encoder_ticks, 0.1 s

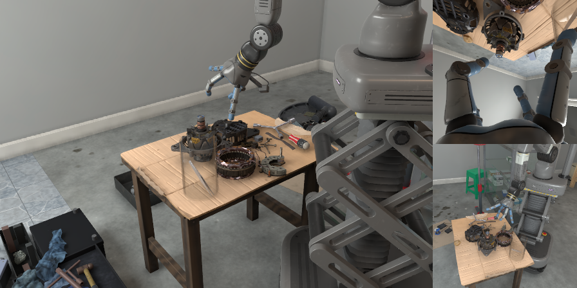R joints 19 55 123 3 -37 -57, 427 -149 246, 58 -24 -78, 71 62 34, 62, tips 0 -43 123, 94 0 111, 0 33 123, -92 0 112. Torso joints 186. Camera 255 933 640, 15 -88 -45, -99 -15 -3
2266,2673,3444,2086,1631,1395,62,0,-43,123,94,0,111,0,33,123,-92,0,112,186

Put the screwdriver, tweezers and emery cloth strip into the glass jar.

2315,2673,3434,2119,1687,1458,48,0,-31,123,97,0,108,0,27,123,-96,0,108,186
